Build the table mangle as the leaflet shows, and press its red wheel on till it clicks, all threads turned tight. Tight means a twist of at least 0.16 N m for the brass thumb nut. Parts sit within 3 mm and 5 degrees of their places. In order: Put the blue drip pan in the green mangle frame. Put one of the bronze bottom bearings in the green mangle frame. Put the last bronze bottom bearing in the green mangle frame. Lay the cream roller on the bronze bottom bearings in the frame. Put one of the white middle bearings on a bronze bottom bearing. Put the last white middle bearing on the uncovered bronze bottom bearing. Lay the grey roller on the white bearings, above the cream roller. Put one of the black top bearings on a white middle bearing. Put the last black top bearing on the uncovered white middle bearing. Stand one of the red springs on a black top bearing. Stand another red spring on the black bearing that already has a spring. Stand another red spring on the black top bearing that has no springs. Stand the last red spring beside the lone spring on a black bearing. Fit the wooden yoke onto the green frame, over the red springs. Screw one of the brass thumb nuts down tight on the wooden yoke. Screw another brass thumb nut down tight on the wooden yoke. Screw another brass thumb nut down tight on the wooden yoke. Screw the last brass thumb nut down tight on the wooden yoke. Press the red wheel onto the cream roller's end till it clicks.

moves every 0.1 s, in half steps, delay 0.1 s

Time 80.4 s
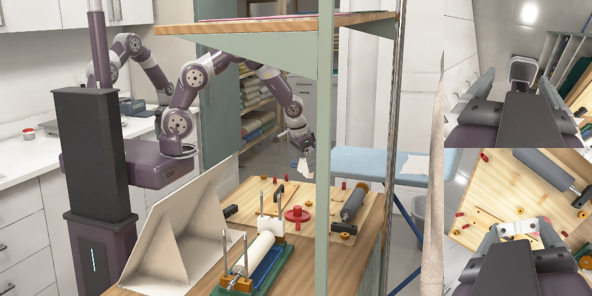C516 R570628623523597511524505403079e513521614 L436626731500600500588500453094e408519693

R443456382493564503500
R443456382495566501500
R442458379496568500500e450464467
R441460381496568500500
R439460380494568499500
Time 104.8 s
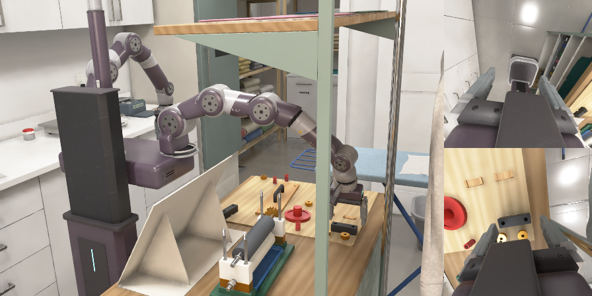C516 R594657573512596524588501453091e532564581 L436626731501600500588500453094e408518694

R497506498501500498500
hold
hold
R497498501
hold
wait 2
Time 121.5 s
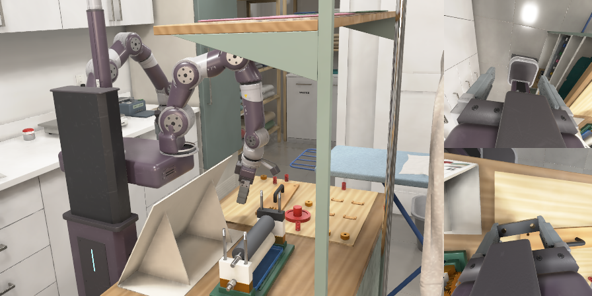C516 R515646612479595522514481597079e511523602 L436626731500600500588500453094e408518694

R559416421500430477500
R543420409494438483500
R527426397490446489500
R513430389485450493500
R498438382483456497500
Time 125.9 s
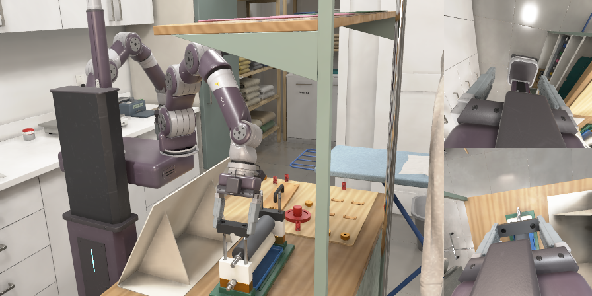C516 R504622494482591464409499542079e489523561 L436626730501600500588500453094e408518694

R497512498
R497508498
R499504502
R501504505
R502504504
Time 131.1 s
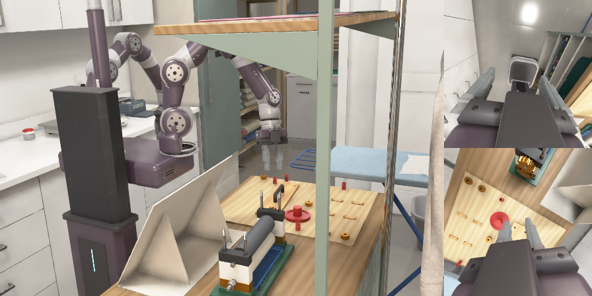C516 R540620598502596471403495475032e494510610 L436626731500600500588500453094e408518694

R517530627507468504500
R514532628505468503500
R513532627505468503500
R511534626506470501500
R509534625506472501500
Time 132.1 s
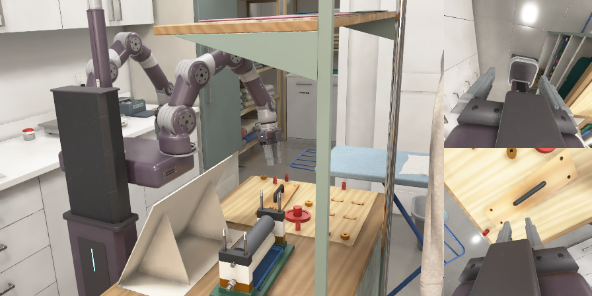C516 R547639665512597481429495430032e505528645 L436626731500600500588500453094e408518694

R502544602508484495500
R501546580507488497500
R500542551505492499500
R498538527
R498532511
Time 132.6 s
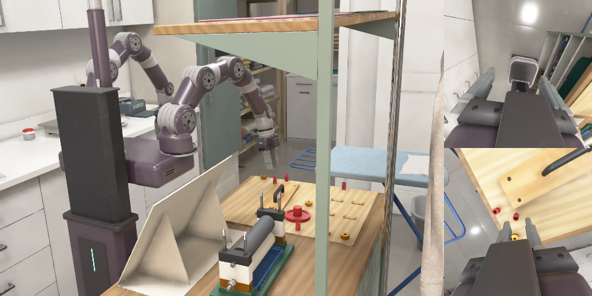C516 R548651686516598487437500422032e506542658 L436626731501600500588500453094e408518694

R498526503
R497518501
R498510499
R498504499
R498502499
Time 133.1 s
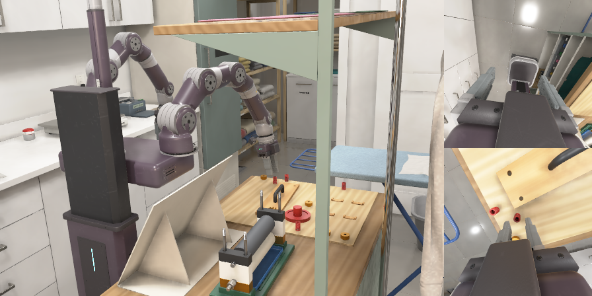C516 R548657687516598487438500422032e508547660 L436626731501600500588500453094e408518694

hold
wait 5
R498498496
hold
hold
hold
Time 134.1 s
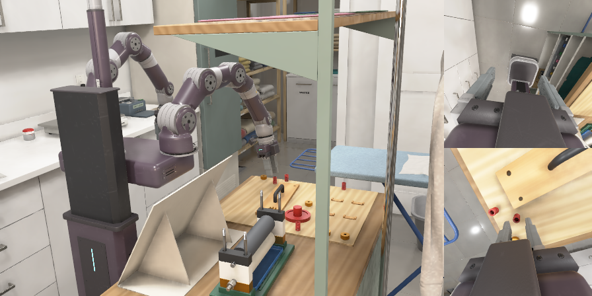C516 R548657687516598487438500422032e508548660 L436626731501600500588500453094e408518694

R506506494498498499500
R513516489
R512526491
R505530496
R499524497
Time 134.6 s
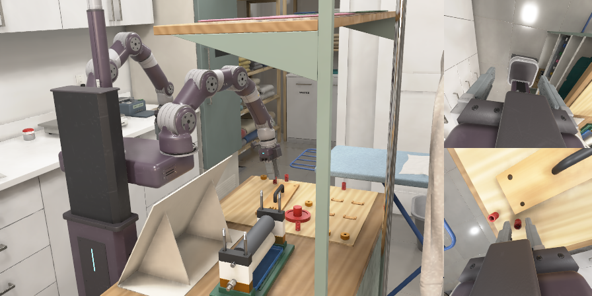C516 R550662685516598487438500421032e509551661 L436626731501600500588500453094e408518694

R497516498
R498508499
hold
hold
R498498499500500500468
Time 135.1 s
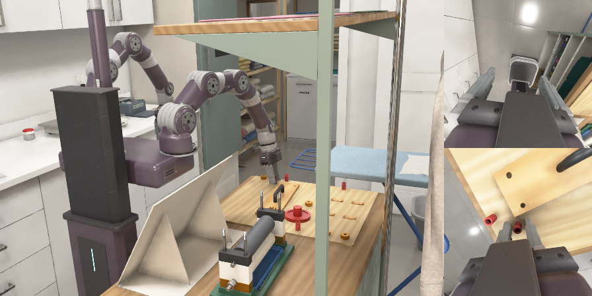C516 R550665685517598487438500421032e510554661 L436626731501600500588500453094e408518694

hold
hold
hold
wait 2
R497476498
R497454493
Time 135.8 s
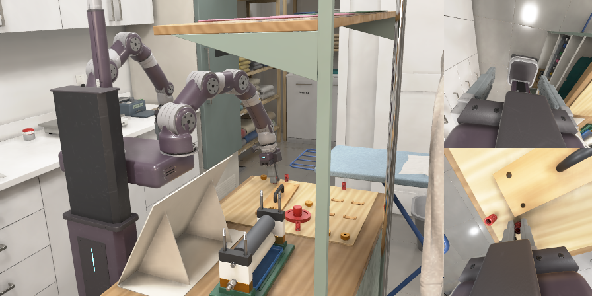C516 R550665685516598487438500421015e510554661 L436626731501600500588500453094e408518694

R496440476500504500500
R495436450499510502500e499436471 Le502504501
R492434420496516502500
R490434396496522502500 L498498499
R489434382496528502500
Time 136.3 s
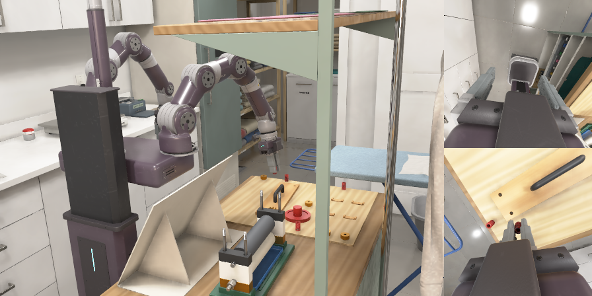C516 R549649673515598485432499427015e509539654 L436627731500600500588500453094e408518693

R490436377496532502500
R489440379497534501500
R488440376497536498500
R487442373498538496500
R486444372499540497500
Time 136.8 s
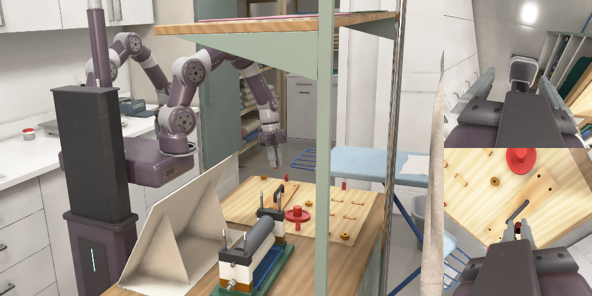C516 R546632641510598481413499450015e505521634 L436626731500600500588500453094e408518694

R486444372498540499500
R487446373496540500500
R487448373496540500500
R486448372497538501500
R486450372497538501500
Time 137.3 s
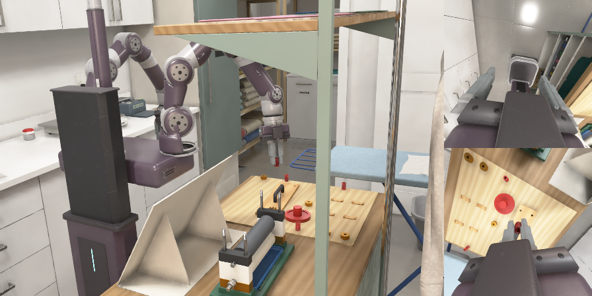C516 R543619608504598479401500485015e497510615 L436626731501600500588500453094e408518694

R486454372499538502500
R487458371500538500500
R486462368498538499500
R488468369497536498500
R488476372498536496500
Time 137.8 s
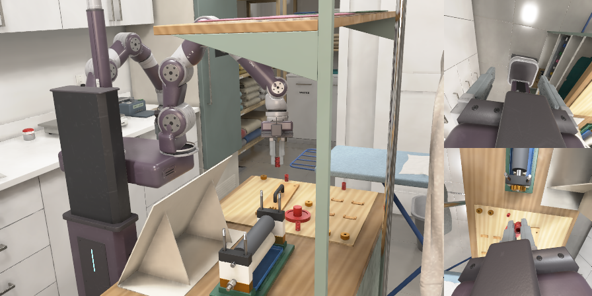C516 R540608574496598480402500520015e491506601 L436626731501600500588500453094e408518694

R490490389499530497500
R490506408498524499500
R494524440497516501500
R496536467499508502500
R497536486499504502500
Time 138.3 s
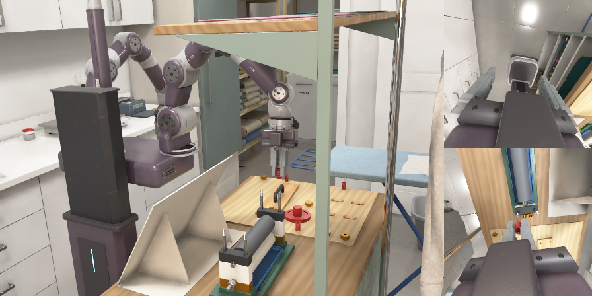C516 R538610551493598481409501541015e494509590 L436626731501600500588500453094e408518694

R496528495
R498514499500500500500
hold
hold
hold
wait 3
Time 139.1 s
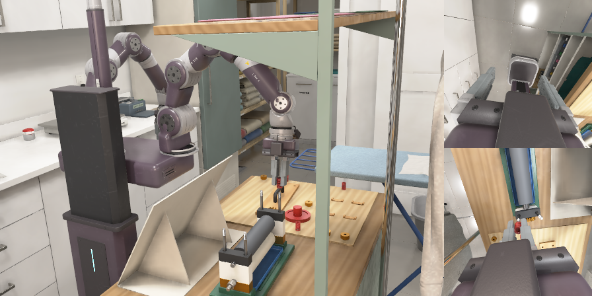C516 R538615550492598481409500541015e498513587 L436626731500600500588500453094e408518694

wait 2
R497506501
R497516498499500502500
R497518498
R498514499
R497510501
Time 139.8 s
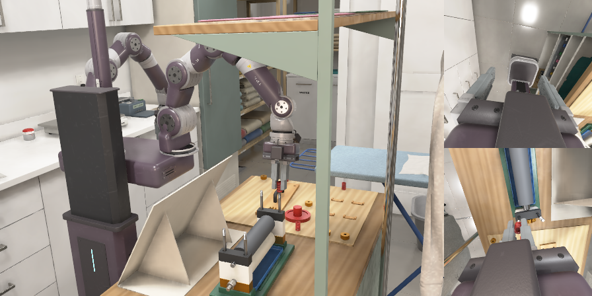C516 R538618549491598481409500541015e499514586 L436626731500600500588500453094e408518694

R497508501
hold
R498500499
hold
hold
R497506501
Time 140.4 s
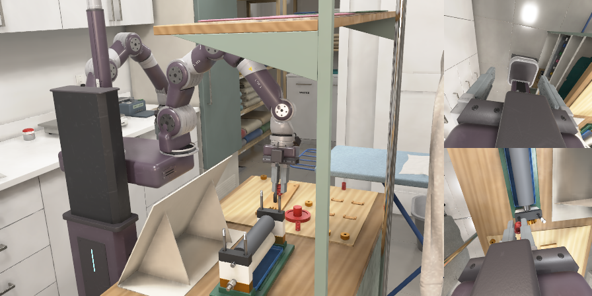C516 R538620549491598481409500541015e500515586 L436626731501600500588500453094e408518694

R497512501
R497512501
R496510500
R495508497
R496506495
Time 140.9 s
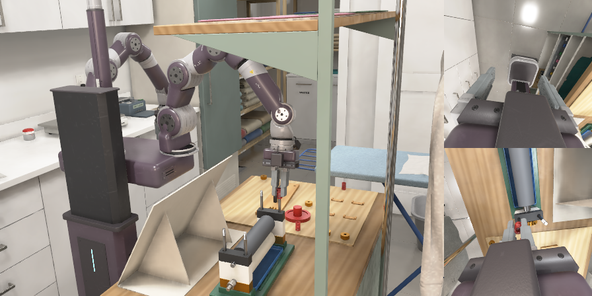C516 R538623549491598481409500541015e501516585 L436626731500600500588500453094e408518694

R497504501
R500504504
R502504501
R502500497
R496496500
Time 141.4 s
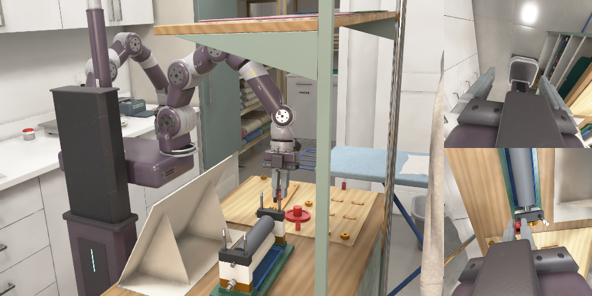C516 R538624549491598481409499541015e502517585 L436626731500600500588500453094e408518694

R492496502
R493500500
R498504499
R498504499
hold
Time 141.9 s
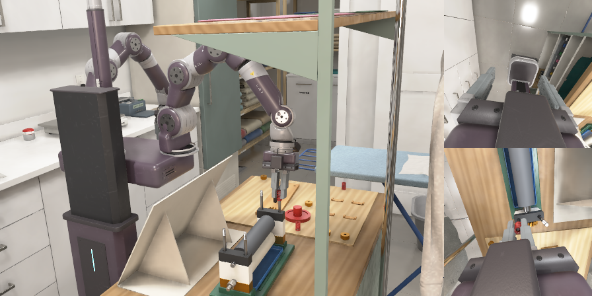C516 R538625549491598481409500541015e502517585 L436626731501600500588500453094e408518694

hold
hold
R497514501
R498530499
R498534499
R497528501
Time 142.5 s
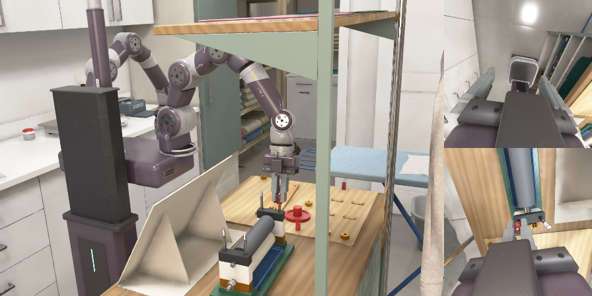C516 R538628549491598481409500542015e504519584 L436626731501600500588500453094e408518694

R497518501
R496510500
R498506499
R498504499500500500516
hold
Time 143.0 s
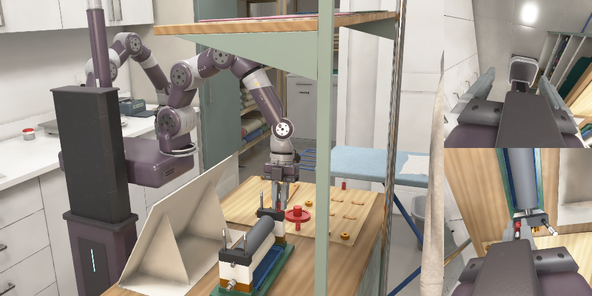C516 R538633549491598481409500541015e506522582 L436626731501600500588500453094e408518694

hold
hold
R497494501
R497478501
R496460502
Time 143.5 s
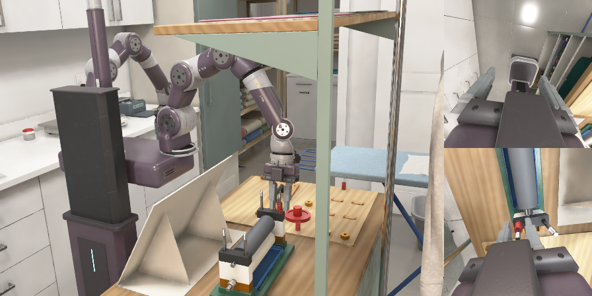C516 R538633549491598481409500541031e506522582 L436626731500600500588500453094e408518694

R501452510502498497500
R508454521504496493500
R520472545507490492500
R532496563509484493500
R544528578515482495500
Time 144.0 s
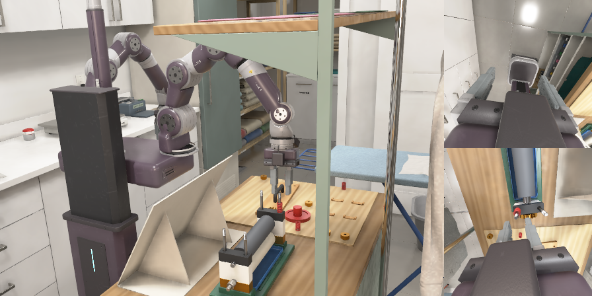C516 R541624556496599484407503536031e501516587 L436626731501600500588500453094e408518694

R551556586518480497500
R553580583517480499500
R549590569515480498500
R538588553512484496500
R527576537508488495500
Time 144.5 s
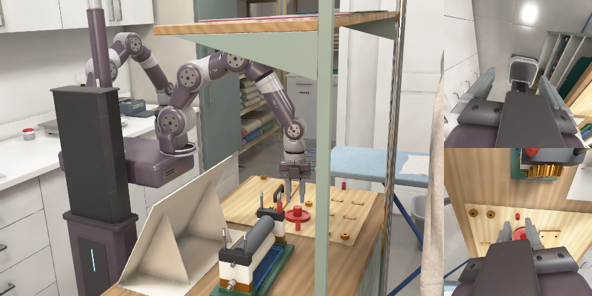C516 R554642577499600497402500519031e514526591 L437626731500600500588500453094e408518694

R514558520504494498500
R504544509503498499500
R501532503
R497524501
R498514499
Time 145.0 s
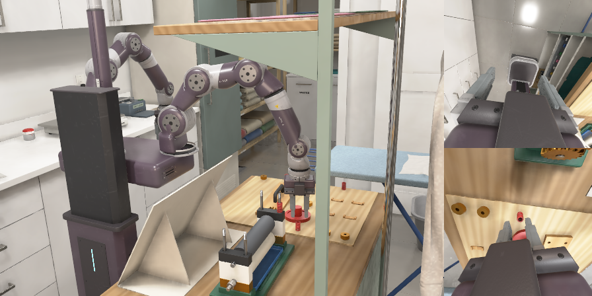C516 R557655581500600500401500516031e523537591 L436626731501600500588500453094e408518694

R498508499
R498504499
hold
hold
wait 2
R491510499
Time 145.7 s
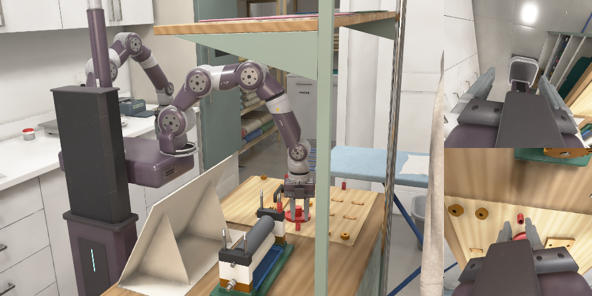C516 R558657581500600500401500516031e524539591 L436626731500600500588500453094e408518694

R487520502
R490526501502500501500
R496528500
R496524500
R498514499
